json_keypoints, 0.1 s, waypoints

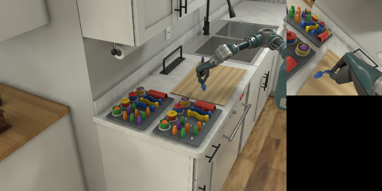R 542 -129 101, 3 1 -100, 100 8 3, 0, tips 15 37 125, 17 51 125, 6 45 64, -10 42 57, -22 41 52. Base. Camera -31 1332 955, 48 -71 -52, -84 -53 -5
{"arm": {"points": [538.1, -130.0, 221.1, 532.0, -130.0, 100.8, 551.9, -128.4, 101.5], "thumb": [15.3, 36.8, 124.7], "index": [16.7, 50.7, 125.3], "middle": [6.4, 44.7, 64.4], "ring": [-10.4, 41.6, 57.5], "little": [-21.8, 41.3, 52.0]}, "base": [0.0, 0.0, 0.000]}

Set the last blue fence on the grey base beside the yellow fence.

{"arm": {"points": [524.9, -80.4, 220.5, 518.8, -81.3, 100.3, 538.2, -76.4, 100.9], "thumb": [15.2, 45.9, 122.1], "index": [16.9, 48.7, 123.3], "middle": [6.4, 44.8, 64.4], "ring": [-9.6, 41.1, 58.1], "little": [-21.2, 40.4, 52.5]}, "base": [0.0, -0.1, 0.000]}
